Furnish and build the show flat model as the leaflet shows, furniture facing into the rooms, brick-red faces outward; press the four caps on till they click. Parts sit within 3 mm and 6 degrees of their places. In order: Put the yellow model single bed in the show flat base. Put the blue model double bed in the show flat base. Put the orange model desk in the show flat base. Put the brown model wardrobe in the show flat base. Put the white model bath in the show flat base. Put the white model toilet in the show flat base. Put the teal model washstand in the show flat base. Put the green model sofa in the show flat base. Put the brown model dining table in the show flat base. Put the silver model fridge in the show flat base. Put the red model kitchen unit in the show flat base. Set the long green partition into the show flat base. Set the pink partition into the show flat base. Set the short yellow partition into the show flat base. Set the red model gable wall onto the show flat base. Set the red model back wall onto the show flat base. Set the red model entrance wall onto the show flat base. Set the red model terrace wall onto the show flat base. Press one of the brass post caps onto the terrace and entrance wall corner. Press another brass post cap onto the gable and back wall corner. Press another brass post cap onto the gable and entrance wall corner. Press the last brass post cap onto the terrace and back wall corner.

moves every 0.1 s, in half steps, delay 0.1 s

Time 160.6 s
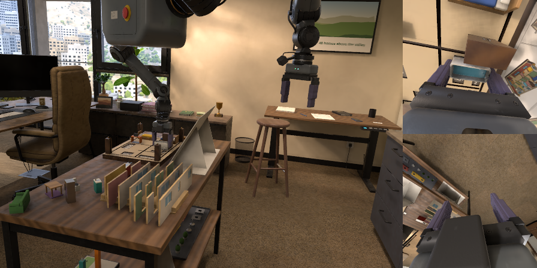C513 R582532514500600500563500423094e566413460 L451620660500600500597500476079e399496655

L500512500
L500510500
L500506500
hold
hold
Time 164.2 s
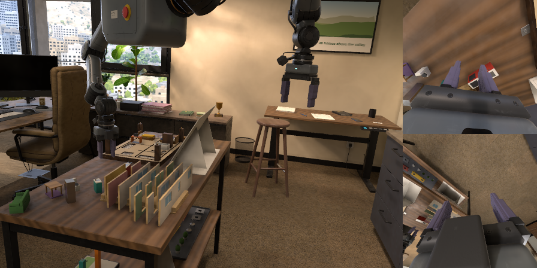C513 R583532514500600500563500423094e566413460 L401608569499600499582501557042e370500635

L447502408501474498500
L450500407500474500500
L451500410502474501500
L451502412500476500500e491532421
L459510427500480500500
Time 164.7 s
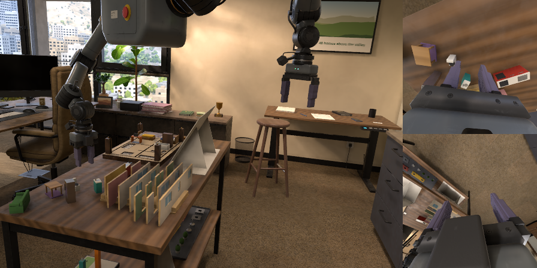C513 R582532514500600500563500423094e566413460 L387608544500600500565500576042e365511615

L472520447500486500500
L485528472500492500500
L493528489
L498518496
hold
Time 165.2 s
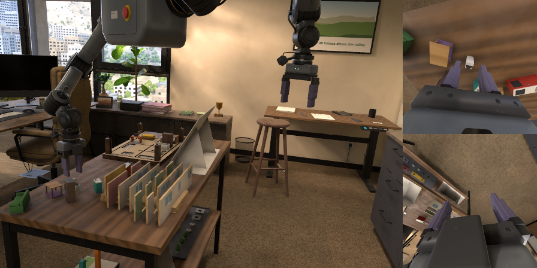C513 R582532514500600500563500423094e566413460 L381614534500600500558500582042e365515603

hold
L501500503
hold
hold
hold
L507512497
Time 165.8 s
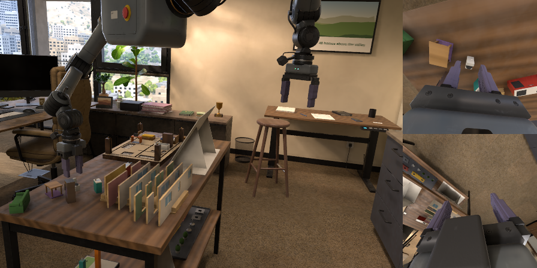C513 R582532514500600500563500423094e566413460 L382615534500600500558500582042e365516603

L510526495500502500500
L511540493500504500500
L506546494
L504544498
L500534500
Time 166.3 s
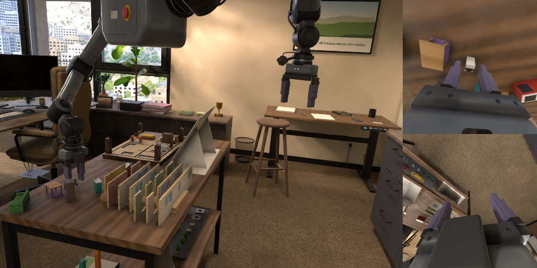C513 R582532514500600500563500423094e566413460 L383623533500600500559500581042e367518600

L500518500
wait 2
L500500500500500500460
L500500500500500500460
L500500500500500500460
hold
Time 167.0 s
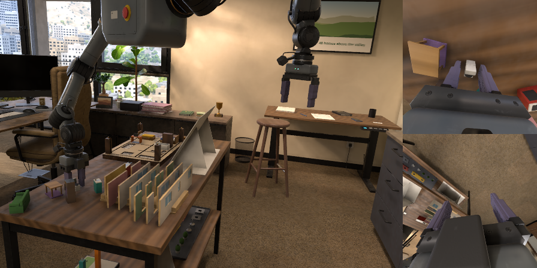C513 R582532514500600500563500423094e566413460 L384627532500600500559500581042e368519598

hold
L500500500500500500468
hold
hold
L500496500
L500484500
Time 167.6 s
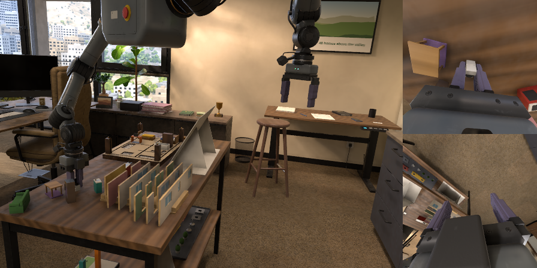C513 R582532514500600500563500423094e566413460 L384627532500600500559500581023e368519598

L500472500
L499466502e497494512
L500466500e498496511
L500478500
hold
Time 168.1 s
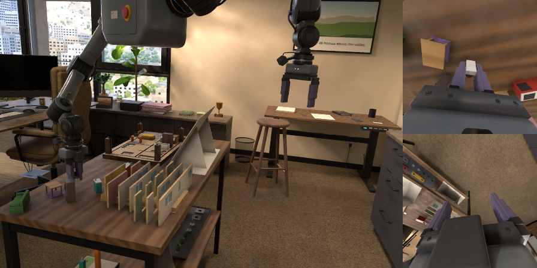C513 R582532514500600500563500423094e566413460 L384620532500600499559500581023e367518601

hold
hold
L503484502500502500500
L508468505500506500500
L522466518500518500500
L541472533500530500500
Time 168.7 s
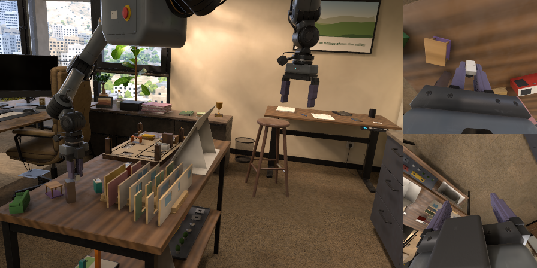C513 R582532514500600500563500423094e566413460 L384616533500600499561501579023e367517602

L560484547501542498500
L571496556501552498500e537506557
L578500561500558500500e543504563
L578500564500558500500e540496563
L574500566500558500500
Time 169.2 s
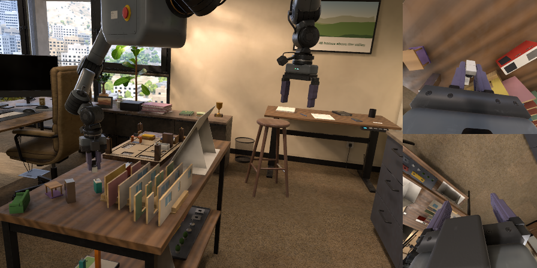C513 R582532514500600500563500423094e566413460 L401612546500600500588500547023e374518616

L569500570500558500500
L559500575500558500500
L549500580500558500500
L540500587499558502500
L534500592499560502500
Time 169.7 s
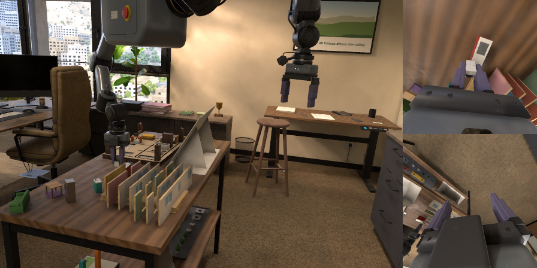C513 R582532514500600500563500423094e566413460 L418612566500600501600500493023e380511633

L527500595500560500500
L526500597500558500500
L527500595499558502500
L527500595499558502500
L527500595500558500500
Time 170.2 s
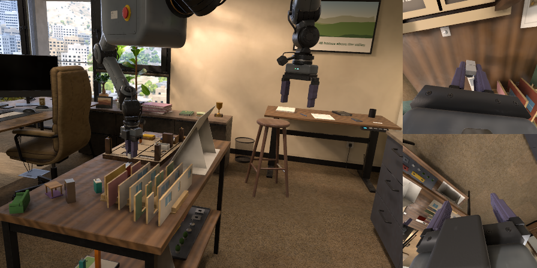C513 R582532514500600500563500423094e566413460 L427612592500600500580500440023e382499646

L527500595500558500500
L527500595499558502500
L529500596499558502500
L526500597500558500500
L527500595500558500500
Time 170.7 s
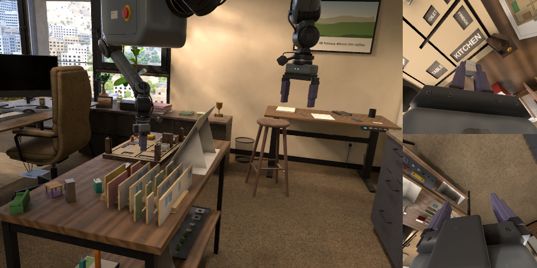C513 R582532514500600500563500423094e566413460 L434612619500600500536500407023e386491653

L528500594500558500500
L528502591500554500500
L523510576500546500500e525492513
L517520556500536500500
L510528532501520498500
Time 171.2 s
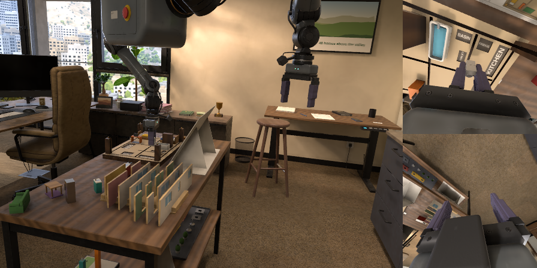C513 R582532514500600500563500423094e566413460 L441613644500600500485500401023e392487658

L503528514501508498500
L499520502
hold
hold
L500500500
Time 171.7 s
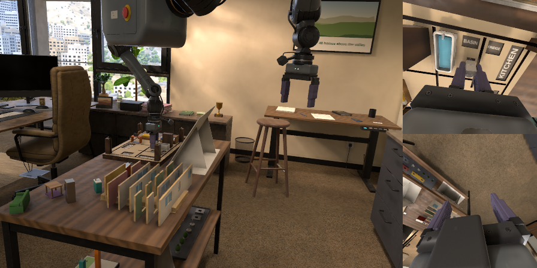C513 R582532514500600500563500423094e566413460 L442618648500600500475500403023e395490657

hold
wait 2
L500506500499500502500
L501514498
L501516498
L500514500
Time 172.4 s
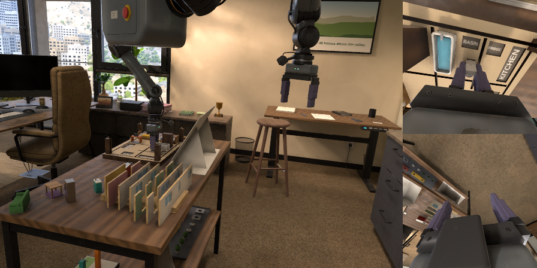C513 R582532514500600500563500423094e566413460 L443620648500600500475500403023e396491657

L500510500
L500508500
L500508500
L500504500
hold
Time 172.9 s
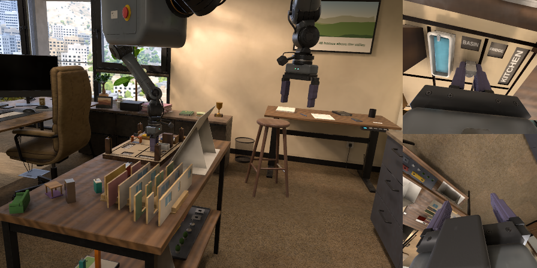C513 R582532514500600500563500423094e566413460 L442623648500600500475499403023e397493656

hold
L500502500500500500510
hold
hold
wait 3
L500490500
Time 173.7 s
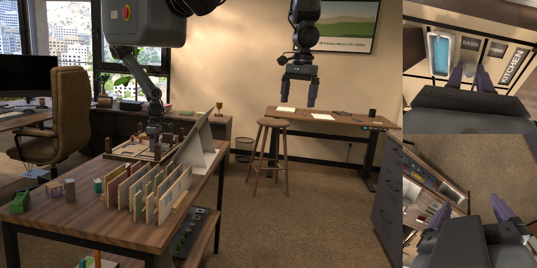C513 R582532514500600500563500423094e566413460 L442623648500600499475499403033e397493656

L500474500
L500452500
L500428500
L501416491500494500511
L503416473500484500500
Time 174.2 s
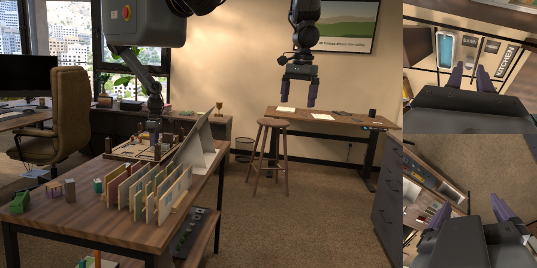C513 R582532514500600500563500423094e566413460 L442613648500600500475500403033e393487658

L504436448500470500500
L506462426500456500500
L507486410500446500500
L510498402500442500500
L511502400499442502500
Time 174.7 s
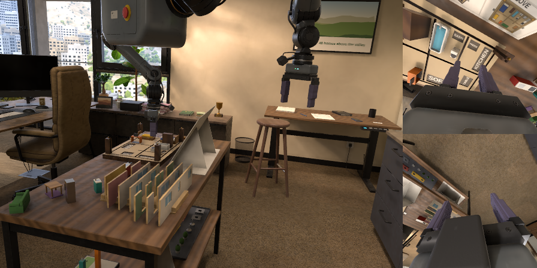C513 R582532514500600500563500423094e566413460 L444598632500600500508500400044e388483658

L511502400499442502500e528546489
L508502401500442500500e531550484
L508504401500440500500
L508504401500440500500
L509502404500440500500
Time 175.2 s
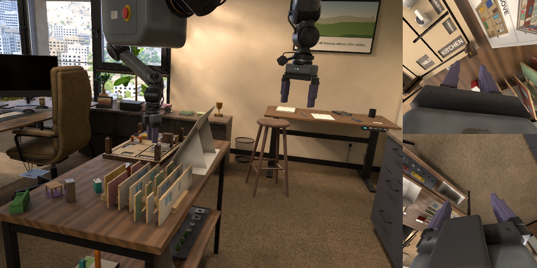C513 R582532514500600500563500423094e566413460 L446599605500600500560500420044e396496654

L504502411500442500500
L500502422500442500500
L496502436500440500500
L490502449500440500500
L484502462500442500500
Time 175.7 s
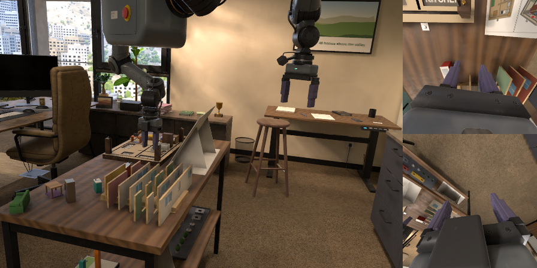C513 R582532514500600500563500423094e566413460 L447599582500600500593500464044e400512643

L481502469500442500500
L480502476500442500500
L480502476500442500500
L478502474500442500500
L478500474500440500500
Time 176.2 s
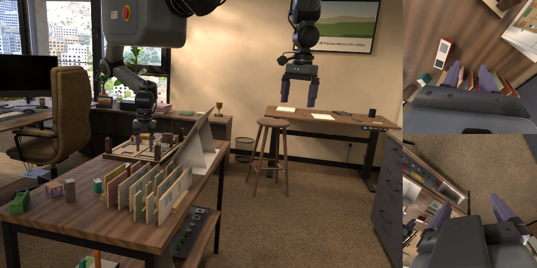C513 R582532514500600500563500423094e566413460 L443600574500600500599500514044e392515635

L480500476500442500500
L481500474498442499500
L481502474500442500500
L480502476500442500500
L479502473498442499500
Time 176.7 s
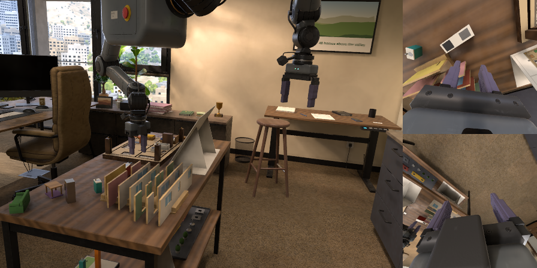C513 R582532514500600500563500423094e566413460 L437600566500600500572500569044e387514634

L482500477501442498500
L482500477500442500500
L480502476500442500500
L478502474500442500500
L483502475501442498500
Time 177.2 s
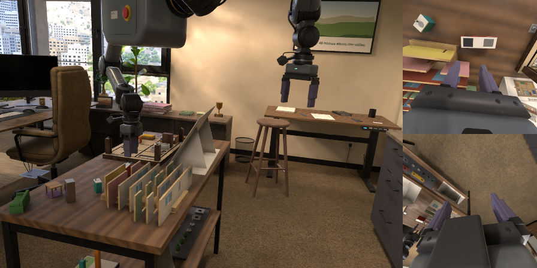C513 R582532514500600500563500423094e566413460 L431601559500600500524500597044e391515635

L481502474500442500500
L480502476500442500500
L477500473500442500500
L481502474500442500500
L481502474500442500500
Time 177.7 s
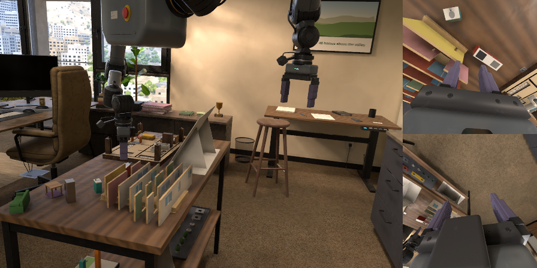C513 R582532514500600500563500423094e566413460 L426601553500600500474500597044e398520632

L478502474500442500500e527520477
L480502476500442500500e523518474
L480502476500442500500e513520468
L478500472500442500500e506520461
L480502476500442500500e502518459
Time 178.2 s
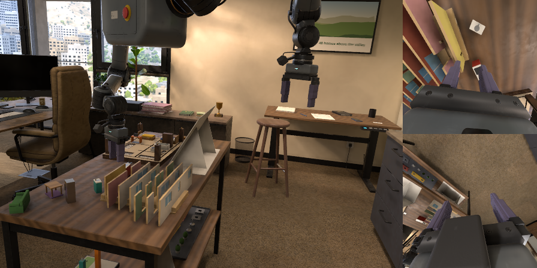C513 R583532514500600500563500423094e566413460 L420601545500600500423500563044e403526624

L480502476500442500500e493518458
L478502474500442500500e486516455
L479502473500442500500e478510456
L481502474500442500500e457504452
L481502474500442500500e428494445
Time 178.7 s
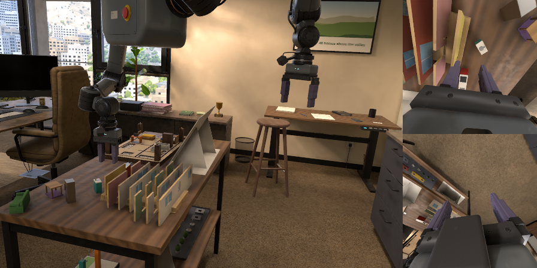C513 R582532514500600500563500423094e566413460 L414602538500600500401500512044e399530613

L478502474500442500500e410482443
L479506477502444501500e411474446
L482510479500450500500e430474453
L485524483501458498500
L489544488501470498500
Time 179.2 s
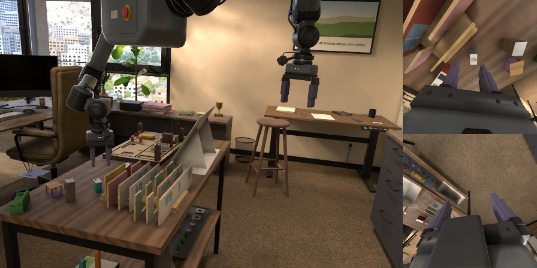C513 R582532514500600500563500423094e566413460 L409603531499600500409499459044e378525599

L495550492500482500500
L498542496498492499500
L498526499498498499500
L500510500
hold
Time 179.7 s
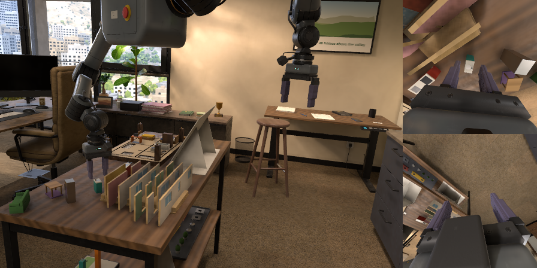C513 R582532514500600500563500423094e566413460 L407614529500600500416500445044e374524596

hold
hold
L500500500
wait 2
L496512507
L493526512500498500500
L494538510e500500504
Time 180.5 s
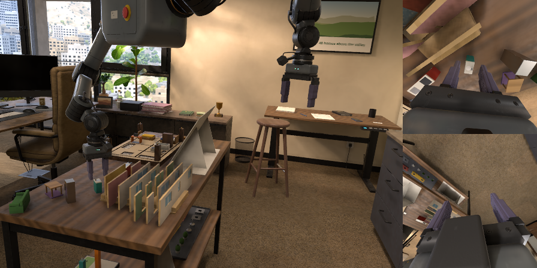C513 R582532514500600500563500423094e566413460 L407615530500600500416500445044e374523597

L496546507e506502499
L498544503e504502493
L497534501e503502492
L498516499
L503504499
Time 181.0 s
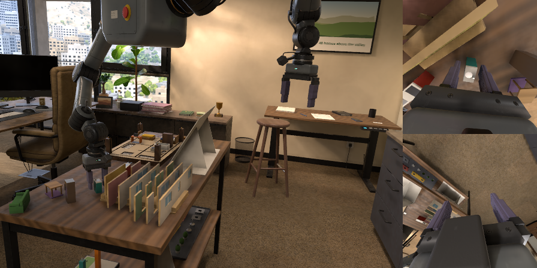C513 R582532514500600500563500423094e566413460 L405626531500600500417500445044e375524596

hold
L500500500500500500460
L500500500500500500460
L500500500500500500460
hold
hold
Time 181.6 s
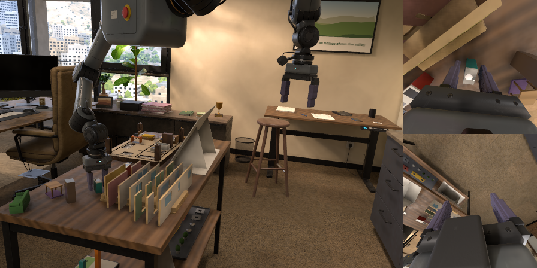C513 R582532514500600500563500423094e566413460 L406627531500600500417500445040e375524596

L498500499500500500467
hold
L500500500
L500498500
L500484500
L500470500
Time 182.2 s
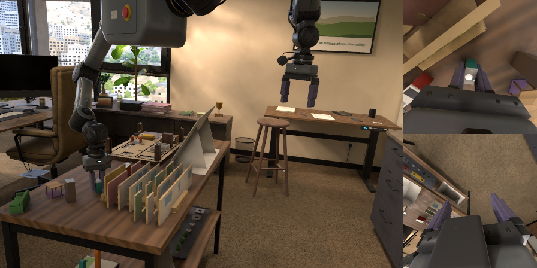C513 R582532514500600500563500423094e566413460 L406626531500600500417500444025e375524596

L500464500
L499466502
L499480502
hold
hold
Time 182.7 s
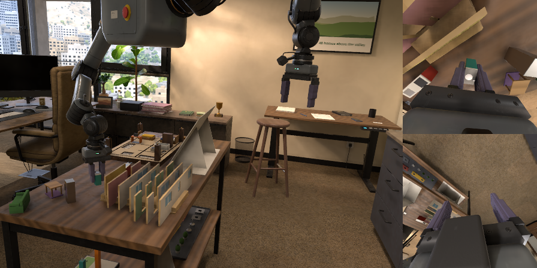C513 R582532514500600500563500423094e566413460 L405619531500600500417500445025e373523598

L501500498
hold
L502492501500502500500e505502508
L501476506500504500500e506502513
L505472515500512500500
L510478525500524500500
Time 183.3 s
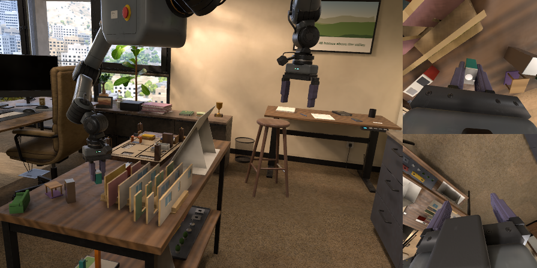C513 R583532514500600500563500423094e566413460 L406616532500600500416500446025e374523599

L517484537500538500500
L522488547500548500500e521496556
L524488555500554500500e525492565
L526488559500558500500e522486566
L525488558500558500500e518480566
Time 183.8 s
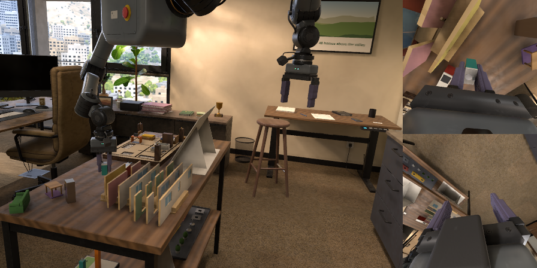C513 R582532514500600500563500423094e566413460 L411612543500600500402500480025e378522612

L525488558500558500500e514476563
L525486558500558500500e511470561
L525486558500556500500e507466556
L526488559500556500500e502464553
L526488559500558500500e498462548
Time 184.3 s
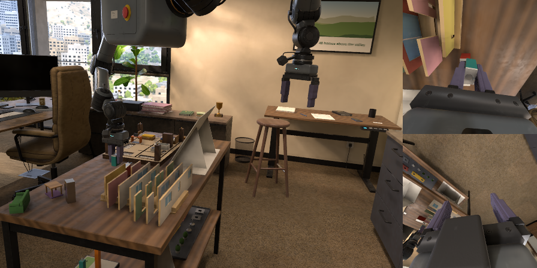C513 R582532514500600500563500423094e566413460 L417608559500600500406500535025e382515629

L525488558500558500500e497460543
L526488557499558502500e497462538
L526488557499558502500
L525486558500556500500
L523486557500558500500
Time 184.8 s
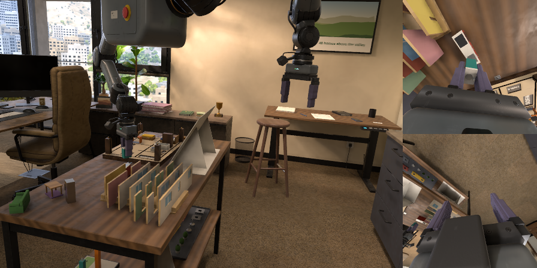C513 R583532514500600500563500423094e566413460 L425605575500600500440500580025e382505641

L525488558500558500500
L525488558499558502500
L525488558499558502500e521478527
L525488558502556501500e522476528
L525488558502556501500
